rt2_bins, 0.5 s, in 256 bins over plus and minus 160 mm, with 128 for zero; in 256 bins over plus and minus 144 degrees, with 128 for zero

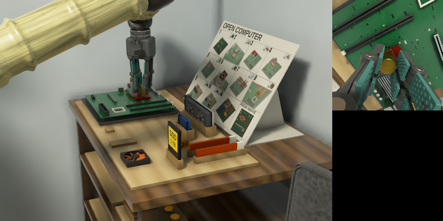R 850 -45 94, 1 0 -100, -31 95 -1, 21. Camera -215 -1077 544, 71 62 -35, 66 -76 -1

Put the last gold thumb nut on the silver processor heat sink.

0 128 128 126 128 128 114 254
